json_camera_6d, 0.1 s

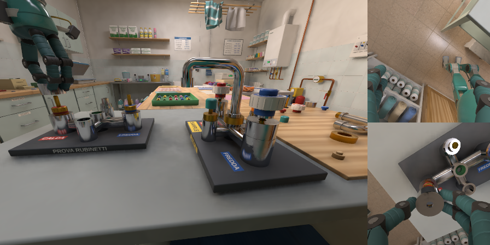R -292 -85 285, 1 95 31, 94 10 -34, 33, tips 0 -25 145, 12 25 146, -12 25 147. L -421 -44 -199, 0 94 34, 79 -21 58, 126, tips 0 75 145, 12 -74 147, -12 -74 147. Base. Head -38 20. Camera 1007, 0 -94 -34
{"right": {"position": [-0.292, -0.085, 0.285], "rotation": [0.353, -0.295, 0.888, 0.935, 0.099, -0.339], "gripper": 0.033, "thumb": [0.000, -0.025, 0.145], "index": [0.012, 0.025, 0.146], "middle": [-0.012, 0.025, 0.147]}, "left": {"position": [-0.421, -0.044, -0.199], "rotation": [-0.616, -0.273, 0.739, 0.788, -0.208, 0.580], "gripper": 0.126, "thumb": [0.000, 0.075, 0.145], "index": [0.012, -0.074, 0.147], "middle": [-0.012, -0.074, 0.147]}, "base": [0.000, 0.000, 0.000], "head": [-0.665, 0.349]}

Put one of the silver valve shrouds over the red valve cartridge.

{"right": {"position": [-0.292, -0.080, 0.288], "rotation": [0.353, -0.297, 0.887, 0.935, 0.099, -0.339], "gripper": 0.019, "thumb": [0.000, -0.009, 0.140], "index": [0.012, 0.013, 0.142], "middle": [-0.012, 0.013, 0.143]}, "left": {"position": [-0.422, -0.043, -0.199], "rotation": [-0.616, -0.273, 0.739, 0.788, -0.209, 0.580], "gripper": 0.126, "thumb": [0.000, 0.075, 0.145], "index": [0.012, -0.074, 0.147], "middle": [-0.012, -0.074, 0.147]}, "base": [0.000, 0.000, 0.000], "head": [-0.662, 0.348]}
